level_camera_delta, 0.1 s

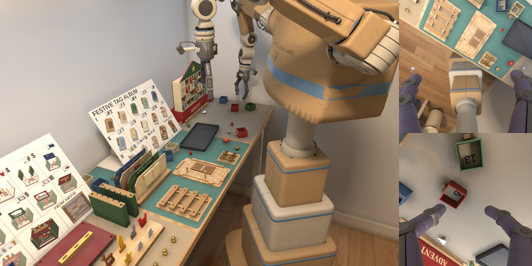R 206 573 1433, -12 99 -1, 39 4 -92, 57, tips 0 -37 146, 0 36 147. L 9 298 828, 0 100 0, -14 0 99, 126, tips 0 75 146, 0 -74 147. Base. Camera 679, -2 49 87, 100 5 0

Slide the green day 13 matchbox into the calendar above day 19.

R543513516501483491501t500500500i500500500 L500500500 B500500500
